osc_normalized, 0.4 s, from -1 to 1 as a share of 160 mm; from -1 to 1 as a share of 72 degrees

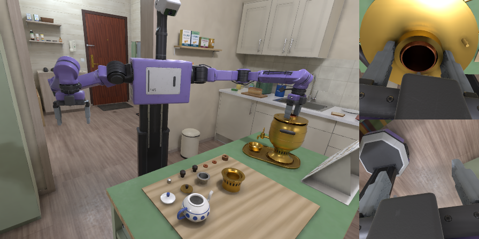R 320 -429 284, 0 0 -100, 0 -100 0, 94. L 421 673 281, -1 0 -100, 14 -99 0, 71. Base. Camera 1149 -284 578, -88 34 -34, 34 94 6

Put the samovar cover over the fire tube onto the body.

[0.000, 0.000, 0.000, 0.000, 0.000, 0.000, -1.00, 0.000, 0.000, -0.030, 0.000, 0.000, 0.000, -0.06, 0.000, 0.000, 0.000]
